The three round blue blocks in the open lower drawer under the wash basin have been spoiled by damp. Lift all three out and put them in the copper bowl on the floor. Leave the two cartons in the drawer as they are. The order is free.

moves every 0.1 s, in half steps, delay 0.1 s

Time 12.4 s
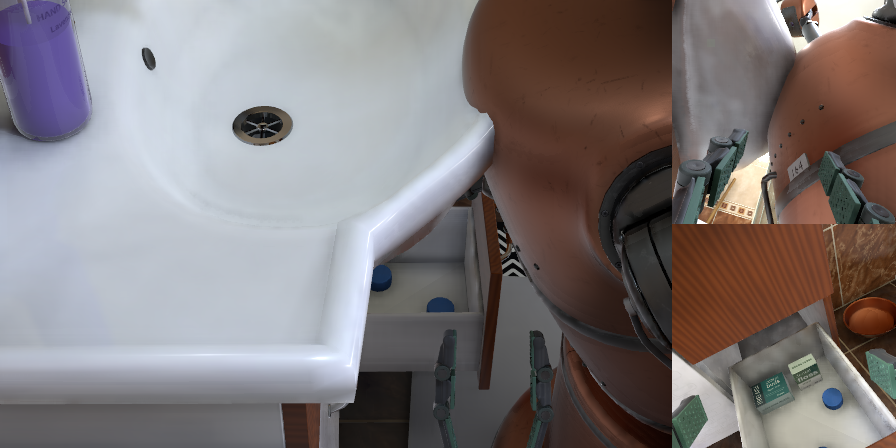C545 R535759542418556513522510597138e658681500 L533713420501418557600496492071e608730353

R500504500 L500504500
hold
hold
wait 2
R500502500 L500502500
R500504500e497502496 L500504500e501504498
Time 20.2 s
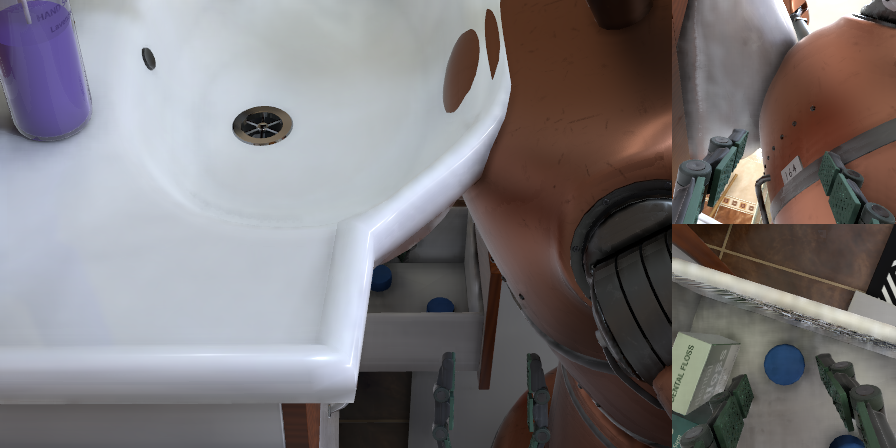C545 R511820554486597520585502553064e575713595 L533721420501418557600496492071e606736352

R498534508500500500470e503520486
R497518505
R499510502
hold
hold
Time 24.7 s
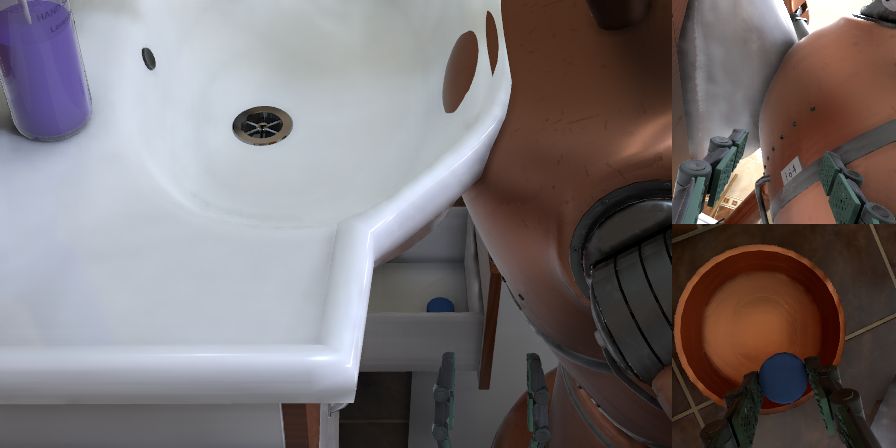C545 R461847625485597519517484597043e525715587 L533721420501418557600496492071e607736352

R506556510512496516500
R510544503508498511500
R509526500
hold
hold
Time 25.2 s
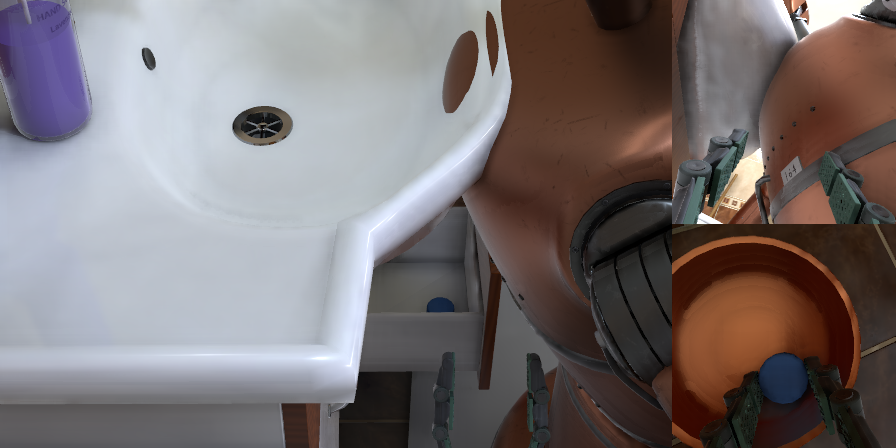C545 R461859627474593525517479596043e524729574 L533721420501418557600496492071e607736352

hold
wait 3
R503502499
hold
hold
hold
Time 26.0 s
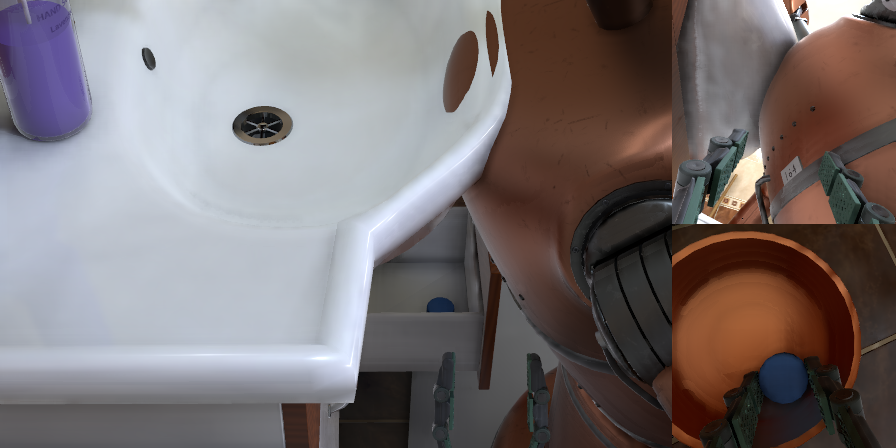C545 R461859627473593526517478596043e524730573 L533721420501418557600496492071e607737352

hold
R502500501500500500514
R500494500
R500478500498500495500
R497456496496498491517
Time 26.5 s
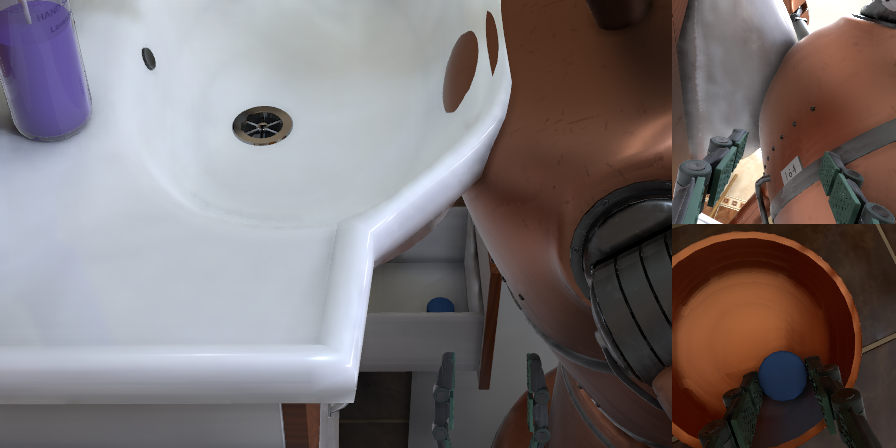C545 R462860627474593526517478596047e525730574 L533721420501418557600496492071e606737352

R498428492494496483500
R504406481491494479500
R506386476492490482500
R514380471492486489500
R519380470493482496500
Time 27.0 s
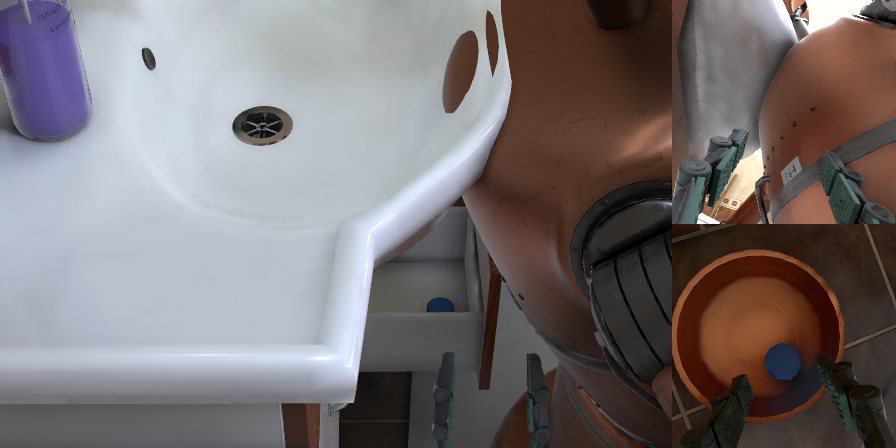C545 R461843624484596521511480597064e527711591 L533721420501418557600496492071e607737352

R524380465492478502500
R531384460493478505500
R535388453493478505500
R543394448494480503500
R547396444495480502500
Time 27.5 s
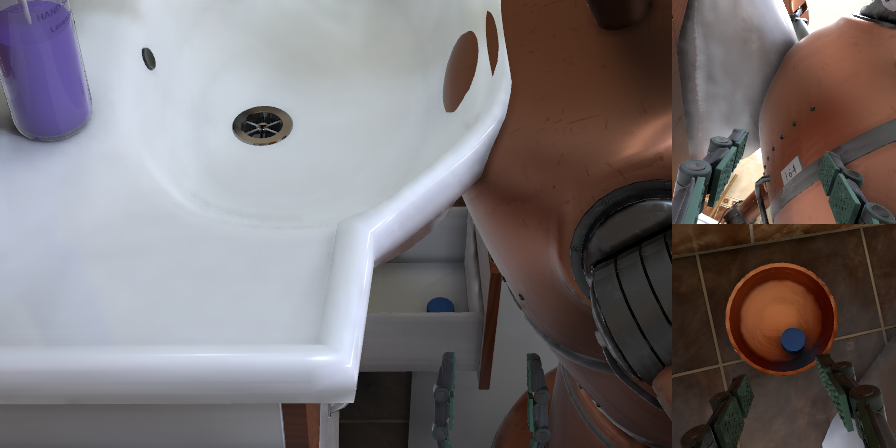C545 R467815616480597515496484599064e538683605 L533721420501418557600496492071e606737352

R555402442495482497500
R561408440496484495500
R571414443494486494500
R583422446490488492500
R593434444489490491500
